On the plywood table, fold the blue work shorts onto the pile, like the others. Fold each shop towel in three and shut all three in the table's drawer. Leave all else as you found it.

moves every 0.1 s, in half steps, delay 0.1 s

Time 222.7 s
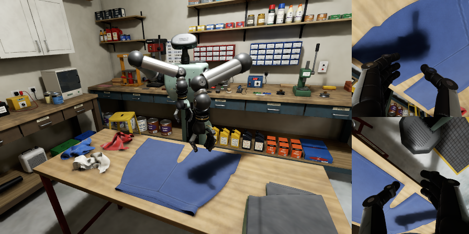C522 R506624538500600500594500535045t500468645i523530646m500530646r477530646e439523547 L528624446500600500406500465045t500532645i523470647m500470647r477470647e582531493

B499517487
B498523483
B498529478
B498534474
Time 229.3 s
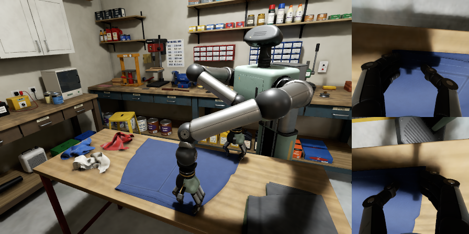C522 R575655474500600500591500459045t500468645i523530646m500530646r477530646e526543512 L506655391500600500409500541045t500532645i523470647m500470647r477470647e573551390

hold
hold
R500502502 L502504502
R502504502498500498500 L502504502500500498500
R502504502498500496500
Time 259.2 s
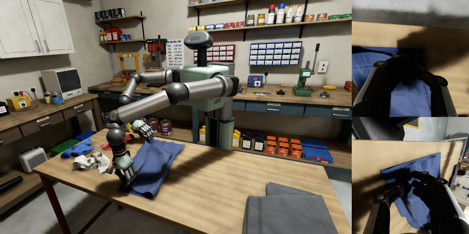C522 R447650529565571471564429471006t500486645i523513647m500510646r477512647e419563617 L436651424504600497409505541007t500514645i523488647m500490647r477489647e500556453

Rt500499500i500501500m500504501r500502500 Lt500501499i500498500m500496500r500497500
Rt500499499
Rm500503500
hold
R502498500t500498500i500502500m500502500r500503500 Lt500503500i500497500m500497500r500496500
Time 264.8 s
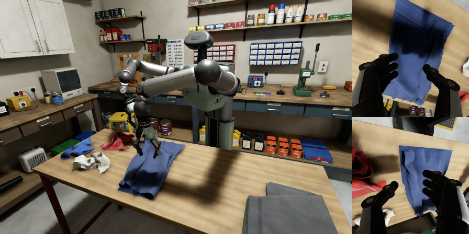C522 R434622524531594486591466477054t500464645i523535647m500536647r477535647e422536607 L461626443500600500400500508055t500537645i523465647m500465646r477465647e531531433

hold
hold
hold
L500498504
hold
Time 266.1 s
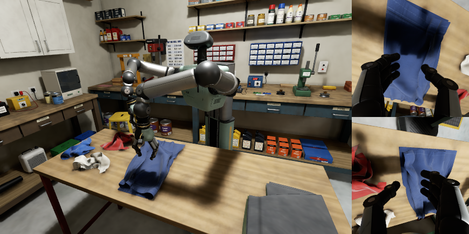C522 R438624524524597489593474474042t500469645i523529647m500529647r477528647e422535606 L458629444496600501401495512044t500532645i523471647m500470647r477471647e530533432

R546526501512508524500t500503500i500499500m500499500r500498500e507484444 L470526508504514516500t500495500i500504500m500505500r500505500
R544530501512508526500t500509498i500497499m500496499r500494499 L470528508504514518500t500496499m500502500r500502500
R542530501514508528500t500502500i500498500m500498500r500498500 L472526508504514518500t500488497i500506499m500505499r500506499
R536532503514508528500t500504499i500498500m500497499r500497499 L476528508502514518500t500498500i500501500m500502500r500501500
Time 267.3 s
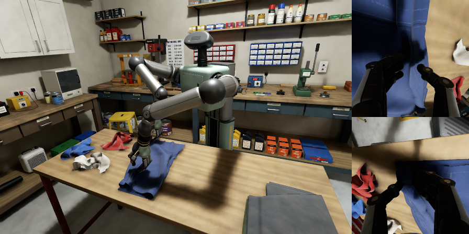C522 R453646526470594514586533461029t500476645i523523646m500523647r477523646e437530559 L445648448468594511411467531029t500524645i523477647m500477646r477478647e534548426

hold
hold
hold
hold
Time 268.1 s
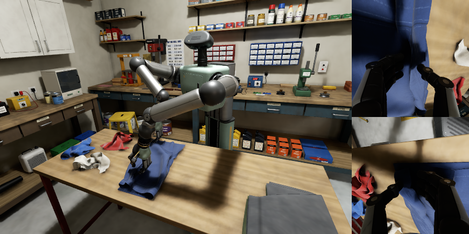C522 R453649527469594514586534461029t500475645i523523646m500523647r477523646e439531556 L445650448468594511411466531029t500524645i523477647m500477646r477478647e534549426

R492512506 L490506506
R490508508m500501500 L488502508
R488502508 L488500510
R488500508 L488498510
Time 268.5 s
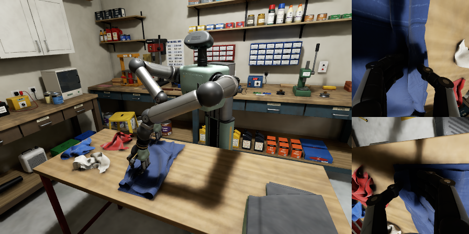C522 R451652528469594514586534461029t500475645i523523646m500523647r477523646e438533556 L442652449468594511411466531029t500524645i523477647m500477646r477478647e532551427

R488498508 L488498508
R490500508t500501500i500499500m500498500r500499500 L488498508t500499500i500502500m500501500r500501500
R490500508t500503500i500498500 L490498506t500497500
R492498508t500513496i500493498m500493498r500494498 L492498506t500492498i500504499m500503499r500504499
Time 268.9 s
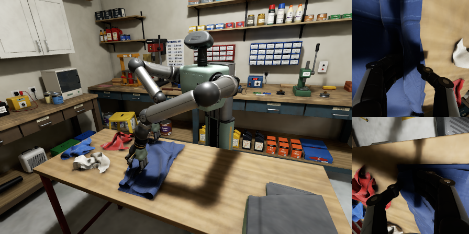C522 R448652529469594514586534461029t500476645i523523646m500523647r477523646e436533558 L440652450468594511411466531028t500524645i523478647m500478646r477478647e529551428

R494498506t500522491i500488496m500488496r500488496 L494498506t500498500i500503500m500502500r500503500
R496498504t500526488i500486495m500485495r500485495 L496498506t500498500i500502500r500501500
R496500504t500519491i500489497m500488497r500488497 L496498504t500490497i500506499m500505499r500505499
Rt500511495i500492498m500491498r500492498 Lt500498500i500502500m500502500r500502500
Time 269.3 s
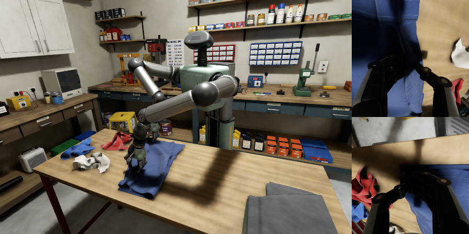C522 R447652530469594514586534461000t500496637i523510642m500512643r477510642e435533559 L438652451468594511411466531022t500520644i523481647m500480646r477480646e528551429

R500498502t500506498i500496500m500491498r500496500 L498498502t500501500i500500501r500501500
R500498502t500506498i500497500m500489497r500497500 Lt500493498i500505499m500504499r500504499
Rt500509497i500496500m500487496r500496500 L500498504t500482492i500511496m500510497r500510497
Rt500510495i500495499m500486495r500496499 Lt500475487i500515494m500513495r500514495
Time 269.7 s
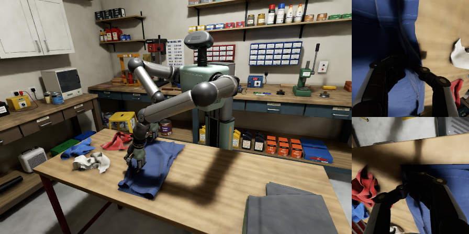C522 R446652530469594514586534461000t500498637i523505642m500513645r477505642e435533560 L438652451468594511411466531013t500514643i523485646m500484645r477484646e527551429

R500498502t500511495r500496499 Li500512495m500511496r500512496
Rt500511494i500496499m500484494r500496499 Lt500486493m500511497
Rt500512494 Li500505499r500504499
Rm500483494 Lm500514496r500503500
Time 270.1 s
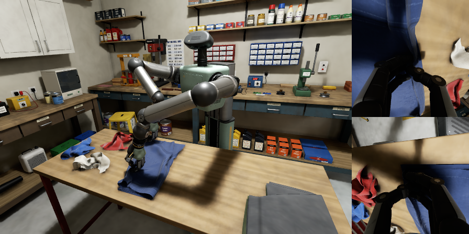C522 R446652530469594514586534461000t500500638i523500641m500514646r477500641e435533560 L438652451468594511411466531000t500501638i523497641m500485645r477497641e527551429

Ri500498500m500482494r500498500 Lt500489495i500504500m500515495r500503500
Rt500512493r500498500 Lt500489494i500504499m500516494
Ri500498500m500481493r500498500 Lt500488494i500504499m500517494r500503499
Rt500513493m500480493r500498500 Lt500487493i500504499r500503499
Ri500498500r500498500 Lm500518494
Rt500514492 Li500504498m500519493r500503499
Ri500498499m500479491r500497499 Lt500487492m500520493
Rt500515491i500498499m500478491 Li500504499
Lt500486491
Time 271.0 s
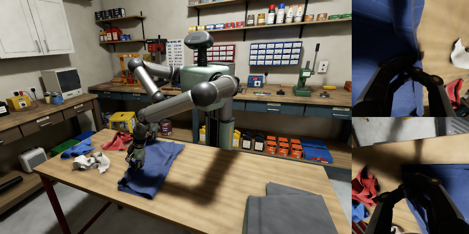C522 R446652530469594514586534461000t500501640i523495641m500515648r477496641e435533560 L438652451468594511411466531000t500499639i523502641m500484647r477502641e527551429

Lm500520492r500502499
Ri500499500m500477491r500498500 Lm500521492
Rt500515490i500499500
hold
Ri500499500r500498499 Li500503498
Ri500499500 Lr500503499
R504494502m500476491 L502492502
R506486500500500498500i500499500 L502488502500500498500r500502500
R510474498498500496500 L504480500498500496500
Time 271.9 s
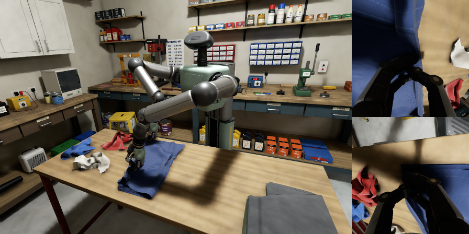C522 R446651530469594514586534461000t500501640i523494640m500515649r477495641e435533560 L438651451468594511411466531000t500499639i523503641m500484648r477503641e527551429

R512466496498502494500t500516490r500498499 L506474500496500494500t500485491
R516458494498502494500m500476490 L510468502496502492500r500502499
R520452492496500492500i500499500e504466522 L510464500498502492500
R522448492496500492500 L510460498498502492500i500503499m500522492
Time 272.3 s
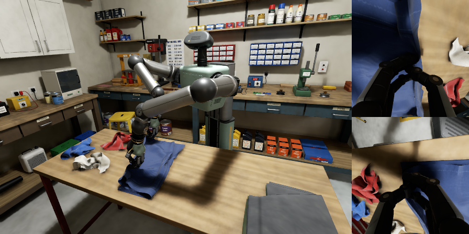C522 R449643528473596513587530460000t500504639i523493641m500515649r477494641e435529563 L439646450472596509410471532000t500499640i523503641m500484648r477503641e526547430

R522448492496500492500m500475489r500498499 L510460498496502492500r500502499e490468514
R524452490496500492500i500499499 L510464500496502490500t500485490
R524454490496500492500 L512466498496500490500i500503499r500502499
R524454490498500492500 L514468498496500492500m500523491r500502499
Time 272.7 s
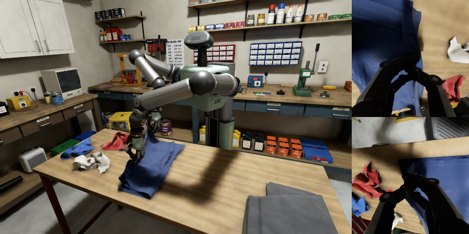C522 R454633526479597510588523459000t500505639i523492640m500515649r477493640e436521569 L441638450479597508409477534000t500498640i523504641m500484648r477504641e525541433

R528456488498500492500 L516470496496502494500
R532456485496500492500r500499500 L518468494496504494500
R532456487496500494500 L522470494498502492500
R532456487498500494500 L522470494498502492500
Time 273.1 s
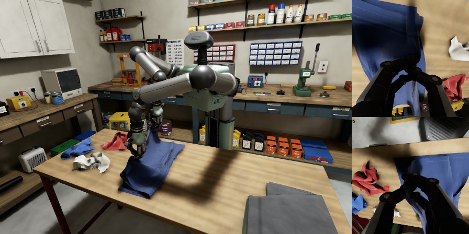C522 R460623523485599507590517459000t500505638i523492640m500515649r477493641e438517572 L445632448484599506408483536000t500498640i523505641m500484648r477505641e526536434

R534458485498500494500e516478502 L524470492498502494500
R536458483498500494500e516478500 L526470490496502494500
R540458481498500494500e512480500 L528472490496502492500
R540460483496500492500 L528472490498502492500
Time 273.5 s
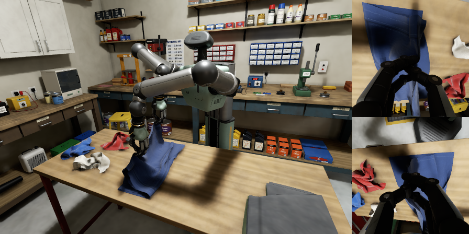C522 R468614519489599506590513459000t500505638i523492640m500515649r477493641e441512573 L450626446489599504408488537000t500497639i523506641m500484648r477505641e528532434

R538462483496500494500 L528474490498502494500
R540464483498500494500 L530476490496504494500
R544466483498500492500 L532476489496504494500r500501500
R542470481496500492500 L532480487498502492500
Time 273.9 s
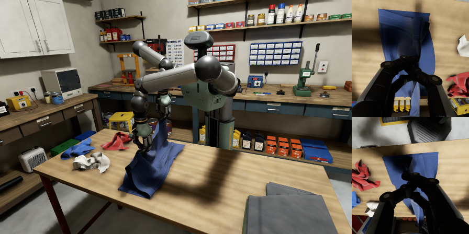C522 R477606515494600504591507459000t500505638i523492640m500515649r477493641e444508572 L456621443494600502408493540000t500497639i523506641m500484648r477505640e531528434

R540474481496500494500 L532482487498502492500
R542478481498500494500 L530484490496502494500
R544482481498500494500 L532484489496502494500
R544486481496500492500m500474489 L534488487
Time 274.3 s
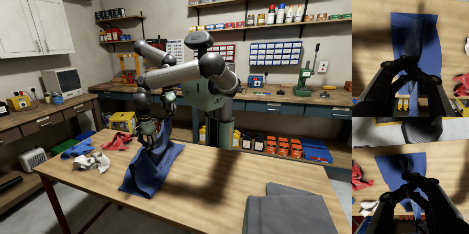C522 R486601510498600501591502459000t500505638i523492640m500515649r477492641e446507569 L463617440498600500409498541000t500497639i523506641m500484648r477506641e534525434

R544488483496500492500e510500486 L534490485502500502500m500524491
R542490481496502492500 L534490485502500506500
R546490479496500492500 L538492483502500506500t500485491
R548492479496500492500 L538492483502500506500r500501500
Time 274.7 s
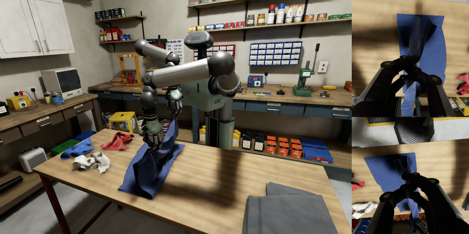C522 R495599505504600499591496458000t500506638i523492640m500515650r477492641e449507566 L470615437497600501409496541000t500497639i523506641m500484649r477506641e542525431

R546492479496500494500i500499501r500499500 L538492483502500506500i500502499e550500485
R548492479496500494500t500512492 L540492483502500506500t500485490m500525490
R548492481496500492500i500499500 L540492483502500506500r500501499
R550494479496500492500t500513492m500473489 L540494481502500504500
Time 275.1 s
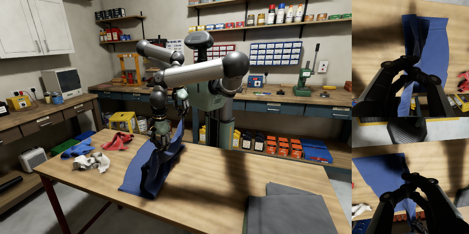C522 R506598500509600496590490459000t500506638i523491641m500515650r477492641e451508560 L478614433492600503409491541000t500496640i523507641m500483649r477506641e554525427

R548494477496500492500r500499500 L540494481502500506500
R550494477496500492500i500499500 L542494481504500506500i500502500r500501500
R550494479496500492500t500514491m500472488r500498499e520502476 L542492481504500506500
R546494481496500494500i500498500m500471488e520502478 L538492483502500504500
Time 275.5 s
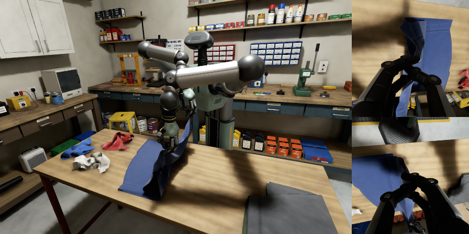C522 R516597495515599494590484459000t500506639i523490640m500516651r477491641e455510555 L487613428488599506410486541000t500496640i523507641m500483649r477507640e567528424

R538494485498500494500t500515490r500498499e516506480 L532494487500500504500t500485490i500502499m500526490
R530494490498500494500i500498499m500470487 L524496492
R520494494498500496500t500516490m500469487r500498500 L516496494500500502500
R510496498t500516489i500498500 L510496498
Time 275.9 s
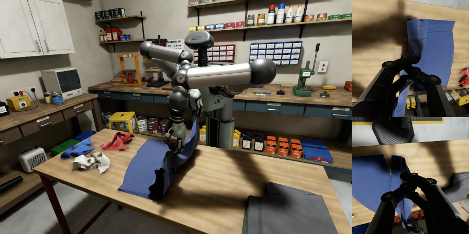C522 R524596491518598492589480459000t500506640i523489640m500516651r477489640e458510550 L493613426485599507410483541000t500496640i523508641m500483649r477507641e576531423

hold
Rr500499500 L502498504500500500500
Rt500517488 L500498504
hold
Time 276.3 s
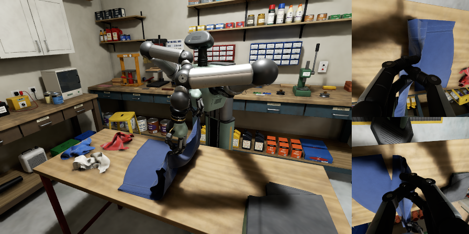C522 R525596490519598492589480459000t500506641i523487640m500517652r477488640e459511550 L494613425484599507410483541000t500496640i523508641m500483649r477507641e578532423

hold
Rm500467486 L500496502
hold
L498496504
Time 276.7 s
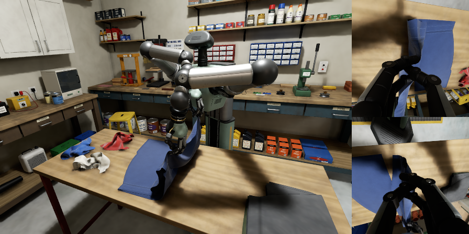C522 R525596490519598492589480459000t500506642i523487640m500517652r477487640e459511550 L494613425484599507410483541000t500496640i523508641m500483649r477507641e578532423

hold
hold
L502498502
hold
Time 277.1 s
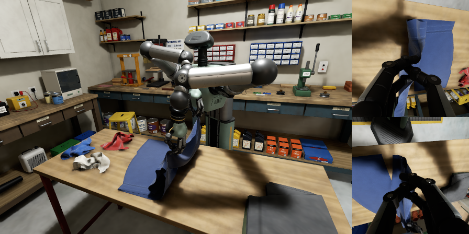C522 R525596490519598492589480459000t500506642i523487640m500517652r477487640e459511550 L494613425484599507410483541000t500496640i523508641m500483649r477507641e577532423

hold
hold
hold
Rt500516487
